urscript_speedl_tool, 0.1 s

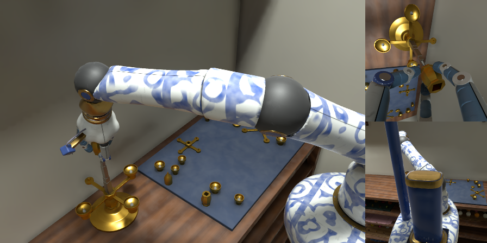R -218 537 620, -20 92 34, -41 -39 82, 30, tips 0 -19 147, 22 9 152, -23 12 153. Base. Camera 802, -2 60 80, 100 3 0

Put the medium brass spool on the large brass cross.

speedl(in_tool([-0.003, -0.055, 0.131, 0.03, 0.02, 0.06]), a=5)
rq_move(228)
set_thumb([0.000, 0.000, 0.000])
set_index([0.000, 0.000, 0.000])
set_middle([0.000, 0.000, 0.000])
set_base([0.000, 0.000, 0.00])
